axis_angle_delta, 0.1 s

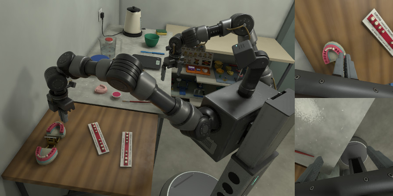R 453 60 121, 0 0 -100, 0 -100 0, 110. L 431 680 89, -1 -1 -100, -94 -34 1, 5. Base. Camera -296 838 774, 61 -51 -61, -58 -81 10

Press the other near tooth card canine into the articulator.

right position: 0.0 0.0 0.0; rotation: 0.23 0.97 -0.07 0.1
left position: 3.4 3.0 -0.2; rotation: 0.05 -0.05 -1.00 7.0; gripper: 0.4
base: 0.0 0.0 0.0
